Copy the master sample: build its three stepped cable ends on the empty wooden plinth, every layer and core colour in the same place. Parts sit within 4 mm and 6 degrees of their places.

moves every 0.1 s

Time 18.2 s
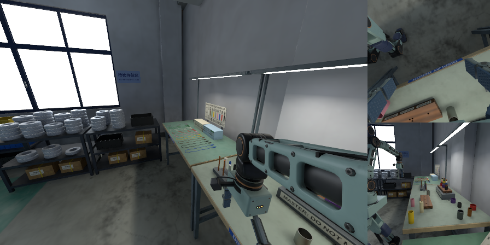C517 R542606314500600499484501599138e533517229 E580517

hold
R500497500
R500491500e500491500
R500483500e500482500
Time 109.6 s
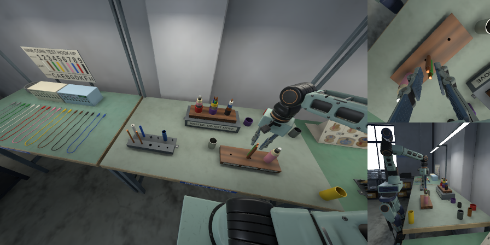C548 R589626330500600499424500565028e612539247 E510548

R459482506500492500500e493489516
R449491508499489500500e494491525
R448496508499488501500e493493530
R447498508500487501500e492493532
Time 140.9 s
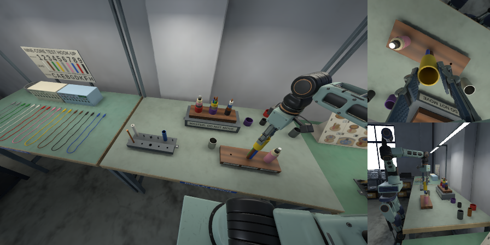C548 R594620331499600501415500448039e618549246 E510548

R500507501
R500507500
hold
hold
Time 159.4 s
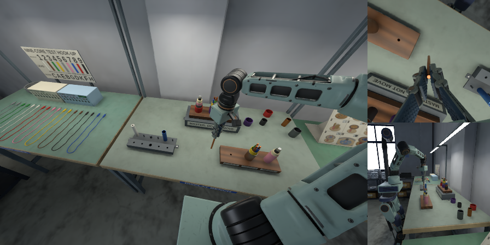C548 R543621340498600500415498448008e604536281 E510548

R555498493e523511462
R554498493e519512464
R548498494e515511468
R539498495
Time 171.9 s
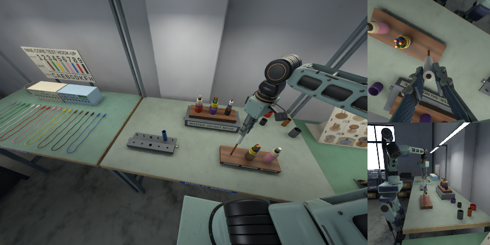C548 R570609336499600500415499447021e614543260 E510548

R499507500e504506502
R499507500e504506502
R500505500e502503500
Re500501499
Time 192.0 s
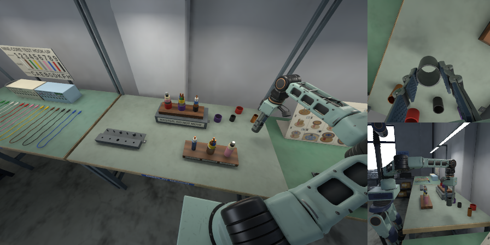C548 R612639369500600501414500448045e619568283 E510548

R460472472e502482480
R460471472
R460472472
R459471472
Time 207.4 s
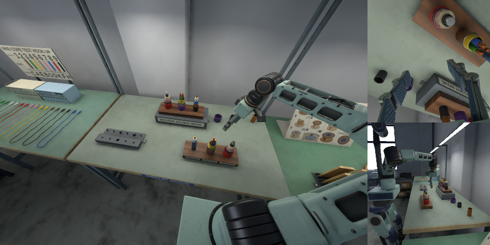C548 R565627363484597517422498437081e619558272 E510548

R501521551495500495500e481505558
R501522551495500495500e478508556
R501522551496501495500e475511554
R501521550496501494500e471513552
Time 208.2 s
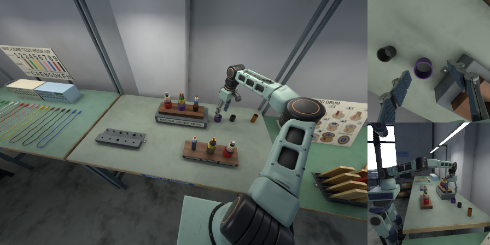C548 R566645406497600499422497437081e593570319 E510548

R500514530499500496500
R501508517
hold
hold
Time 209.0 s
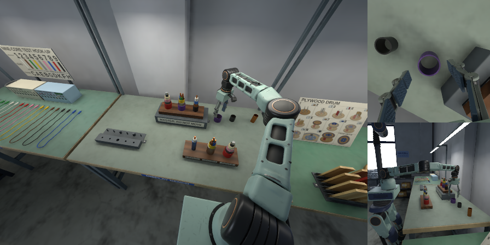C548 R566654412499600499422499437081e585576327 E510548

R500527500
R500523500
R500518500e502512500
R500514500
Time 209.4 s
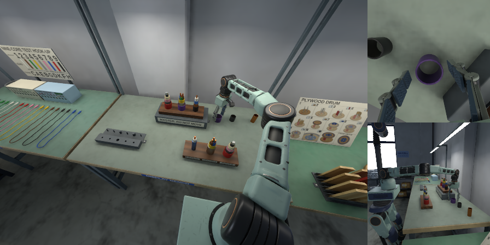C548 R566664412499600499422499437081e585581327 E510548

R500511500
R500506500
hold
hold
hold
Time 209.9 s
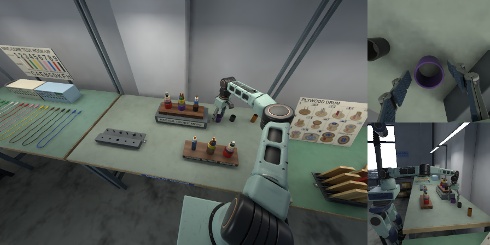C548 R566666412500600499422499437081e585582328 E510548

R500500500500500500464
hold
hold
hold
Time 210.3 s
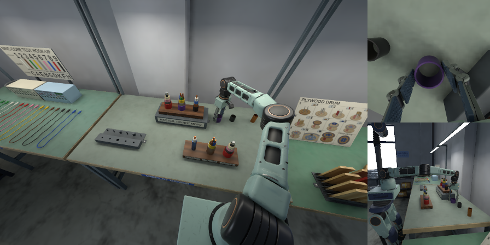C548 R566666412500600499422499437054e585582328 E510548

hold
hold
R500493498
R498481495
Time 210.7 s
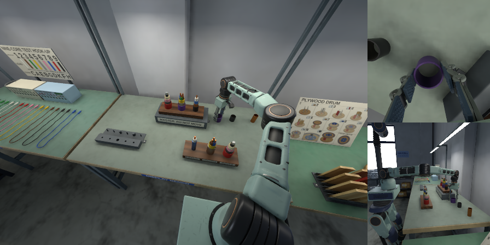C548 R566665411500600499422499437053e586582327 E510548

R495471486
R490467473e520476482
R488468464e524475476
R486469461e521475476
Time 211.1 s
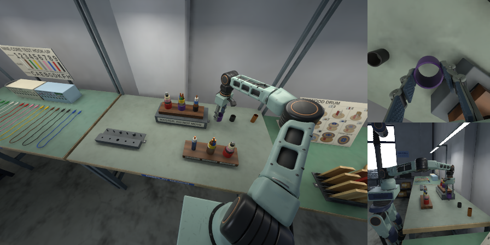C548 R561650399500600501422501437053e594571320 E510548

R485470460e518476476
R486470460e515475476
R486470459e512475476
R485470460e510476476
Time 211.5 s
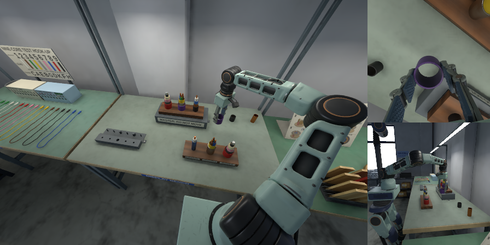C548 R555636382500600501422500437053e601560308 E510548

R485471460e509479477
R485470460e507478476
R485471459499500501500e506478475
R485473457e505480475
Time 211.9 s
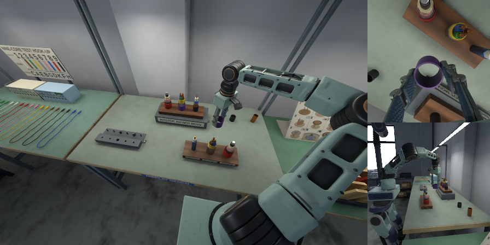C548 R548624364500600501422500437053e604550297 E510548

R484480456e505483476
R483487454e505486477
R485493458e504490480
R487496466e504493485
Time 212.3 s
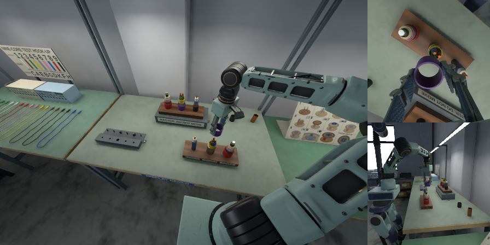C548 R542618345500600501422500437053e606543287 E510548

R491498479e502496492
R496499491e501499497
hold
hold
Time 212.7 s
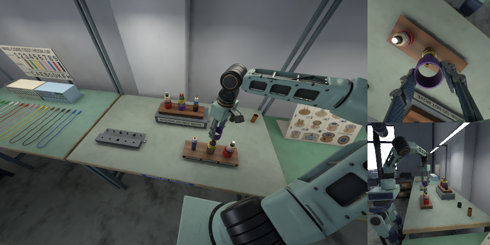C548 R540618341499600500422499437053e606542284 E510548

hold
hold
R500512500
R499524499
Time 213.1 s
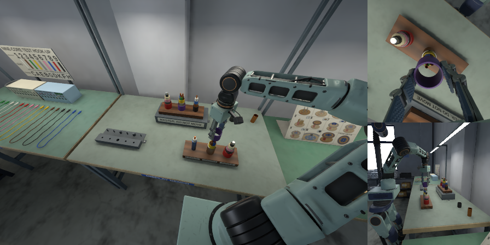C548 R540622341499600500422499437053e607542285 E510548

R500529500e503510506
R500529500e504512507
R500530500e504511507
R500528500e503509507
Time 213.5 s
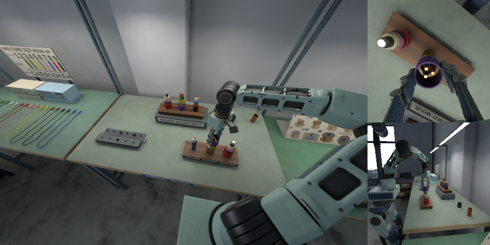C548 R540635341499600500422499437053e608547288 E510548

R500522500e502508506
R500515500501500500500e501506504
R500511500
R500512500
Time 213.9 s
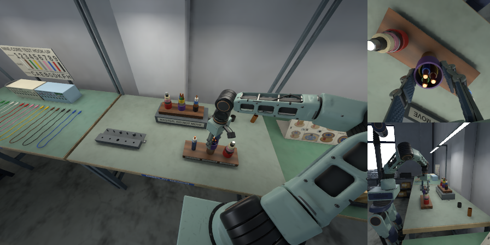C548 R539642341499600500422499437053e608550290 E510548

R500518500
R500524500
R500526500e502513508
R500526500e503515508
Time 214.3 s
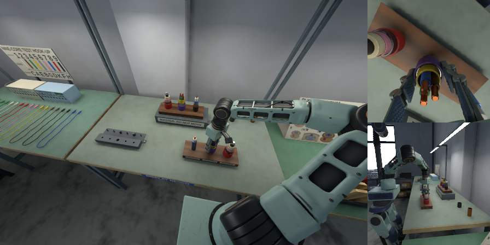C548 R540652341499600500422499437053e609554293 E510548

R500521500
R500514500500500500515
hold
R500501500
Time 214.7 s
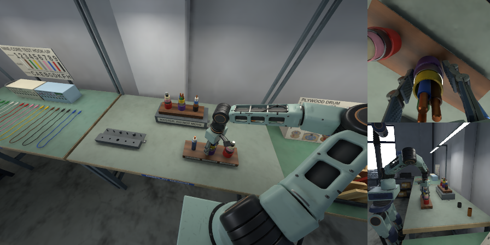C548 R539657341499600500422499437067e609557296 E510548

hold
hold
hold
R500486500
R500472501e499487491
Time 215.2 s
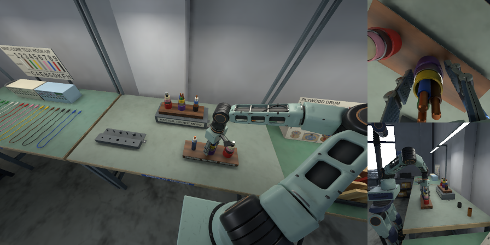C548 R539655341499600500422499437068e609555295 E510548

R500464500e499485488
R499463500e499484488
R500461500e498484488
R500460500500500500490e498485488
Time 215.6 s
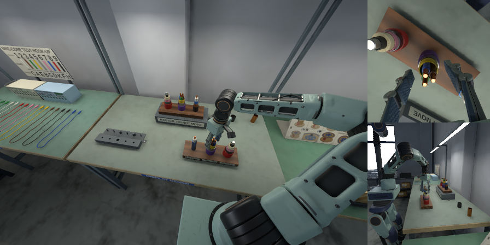C548 R539639341499600501422500437068e608549289 E510548

R505459504500501500500e499487487
R512460509e500489487
R526473519501504501500e505498487
R538489528502506501500e509506488
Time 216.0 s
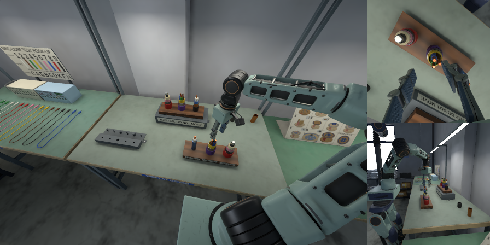C548 R545623346498600502421500439058e609545283 E510548

R544500532503507501500e511511490
R545504532503508501500e510512493
R544507532504508501500e509513496
R544510532504507501500e508514498
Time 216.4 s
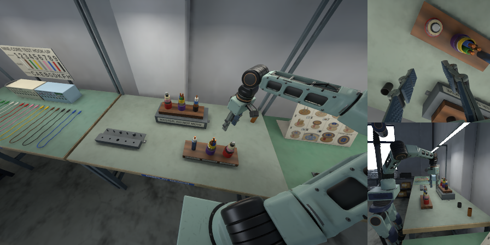C548 R565624359496600506414500449058e613550280 E510548

R543511532504507501500e507514500
R543512531504508501500e506515503
R542512531504508501500e505516505
R543512532504508501500e504516507
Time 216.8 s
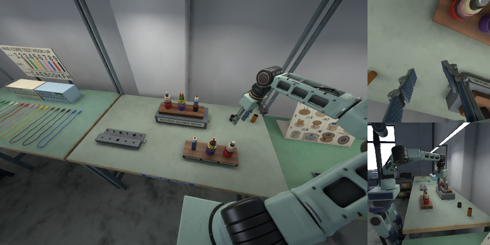C548 R583629372494599511409499459058e616557282 E510548

R543512532504507500500e502515510
R543512532504507500500e501516511
R543511532505507501500e500516513
R543512532505508501500e499517514
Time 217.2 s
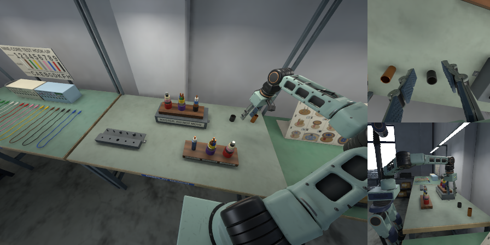C548 R602635386494598517405499468058e616564287 E510548

R543512532504508501500e496517518
R542512531504508500500e494517521
R543511532504508500500e491518523
R541511531504507500500e488519525
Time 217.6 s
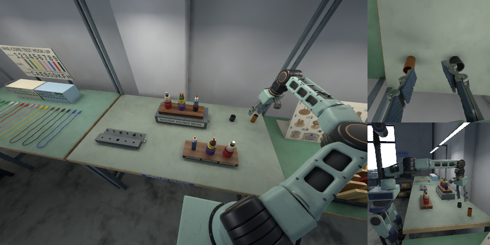C548 R619639397494597521402498479058e614573297 E510548

R534510526503505500500
R525507520502503499500
R514503511
hold
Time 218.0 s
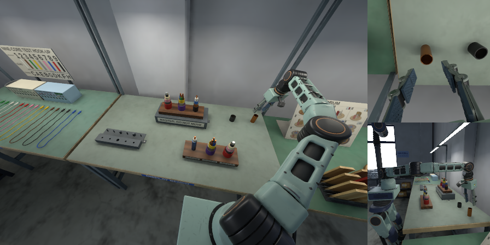C548 R633643407494597524401498485058e607578307 E510548

R500500501
R500500501
hold
R500502501
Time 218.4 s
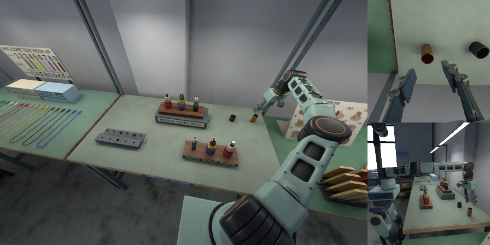C548 R633644407495597525401499485058e608578307 E510548

R500510500
R500520500
R500526500
R500527501501500500500
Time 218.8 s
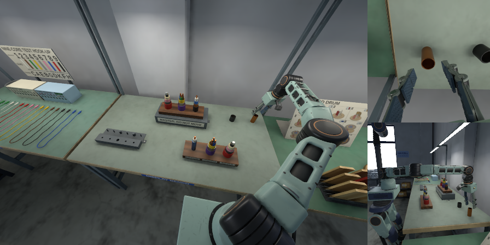C548 R633651407495597525401499485058e608581307 E510548

R499523500
R500519500
R500514500
R500511500e501510501
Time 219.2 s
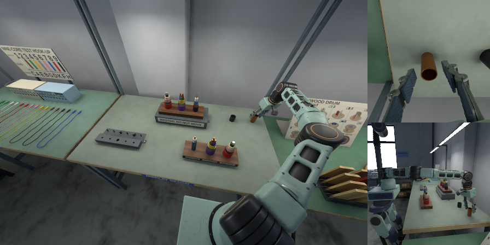C548 R633660407495597526401499485058e609585306 E510548

R500506500e500506502
Re500501501
R500499500500500500500
hold
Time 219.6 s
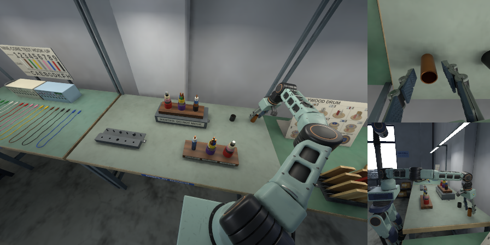C548 R633660407495597526401499485058e609586306 E510548

R500501500500500500464
hold
hold
hold
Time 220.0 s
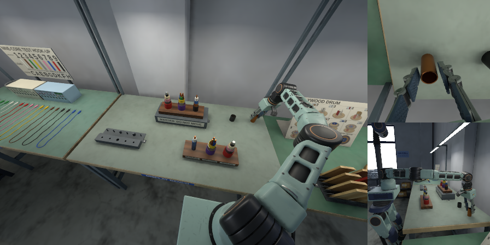C548 R633660407495597526401499485035e609586306 E510548

hold
hold
R499498499
R495487497
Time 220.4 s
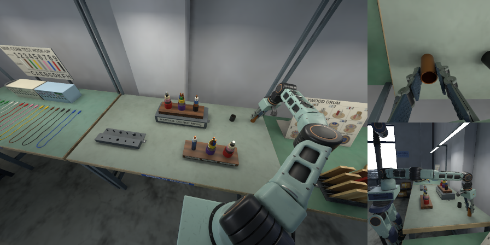C548 R633660407495597526401499485031e609586306 E510548

R488475494
R475473486500501500500e513478477
R462477480500503500500e516477470
R457481476500503501500e514479471
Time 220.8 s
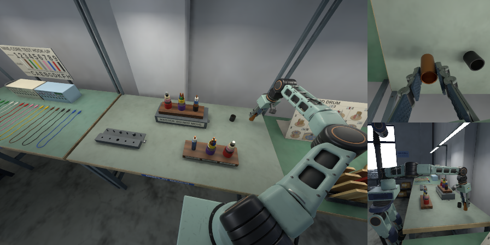C548 R622650402497596527401500487031e614577296 E510548

R455482475499503501500e509479476
R454482475499503501500e505478480
R455482476499502501500e502478484
R455482476499502502500e500478486
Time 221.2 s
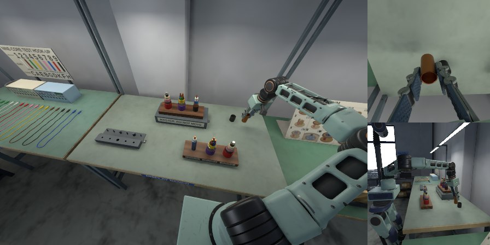C548 R602642391498596527400501492031e617567286 E510548

R455482477499503502500e498478489
R454482476499503501500e496478491
R454482476499503501500e494478493
R455482476499503501500e493479494
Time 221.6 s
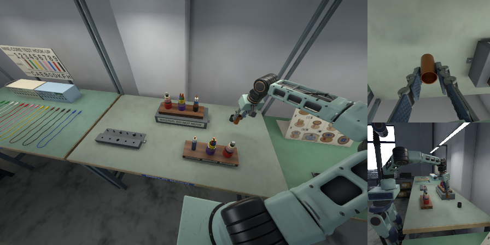C548 R583634381499596527400500496031e616557282 E510548

R455482476500503501500e492479495
R454482476500503501500e490478497
R454482476499503501500e488478500
R455482477499502501500e487479502
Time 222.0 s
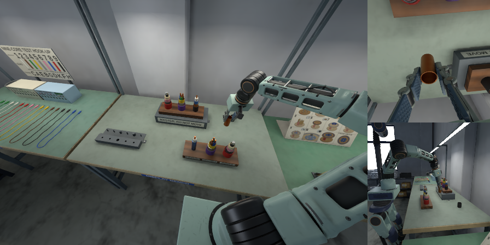C548 R563626371500596527400500501031e611547280 E510548

R455482477499502500500e485479504
R455482476499503500500e484480505
R454483476500503501500
R454484477500503501500
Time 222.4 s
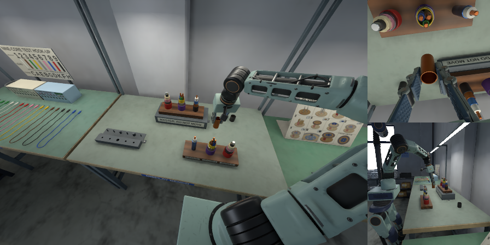C548 R543618360502596527400500506031e604537281 E510548

R454485476499503501500e478480508
R454489476499503501500e478483511
R455493476500503501500e476483512
R462496480
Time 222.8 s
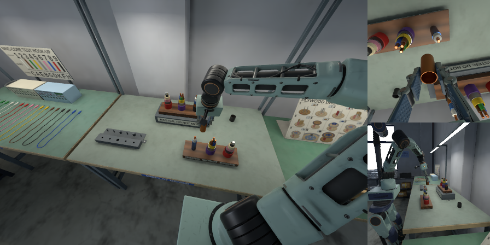C548 R523614350503596526401500511031e593528285 E510548

R471497485
R485498492499500501500
hold
R500500501
